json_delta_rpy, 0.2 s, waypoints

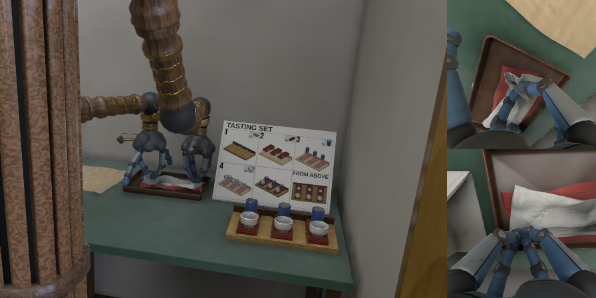R 753 -226 29, 0 0 -100, 71 70 0, 0, tips 0 -8 179, 11 0 180, 0 7 181, -11 0 180. L 697 -51 41, 0 0 -100, 30 95 0, 0, tips 0 5 175, 139 0 161, 0 -14 174, -139 0 161. Base. Camera -776 -558 617, 95 14 -28, 17 -98 6

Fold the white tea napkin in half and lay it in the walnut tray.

{"right": {"position": {"x": 0.0, "y": 0.1, "z": -0.3}, "thumb": {"thumb_x": 0.0, "thumb_y": 29.5, "thumb_z": -20.7}, "index": {"index_x": -42.4, "index_y": 0.0, "index_z": -34.7}, "middle": {"middle_x": 0.1, "middle_y": -42.9, "middle_z": -34.3}, "ring": {"ring_x": 42.4, "ring_y": 0.3, "ring_z": -33.8}}, "left": {"position": {"x": -4.8, "y": -2.9, "z": -4.0}, "rotation": {"roll": -0.4, "pitch": 0.2, "yaw": -0.4}, "thumb": {"thumb_x": 0.0, "thumb_y": -15.5, "thumb_z": -11.0}, "index": {"index_x": 0.2, "index_y": 0.0, "index_z": -0.6}, "middle": {"middle_x": 0.1, "middle_y": 12.5, "middle_z": -7.1}, "ring": {"ring_x": 0.4, "ring_y": 0.0, "ring_z": -0.5}}, "base": {"forward": -0.1, "left": 0.0, "turn_left": 0.0}}
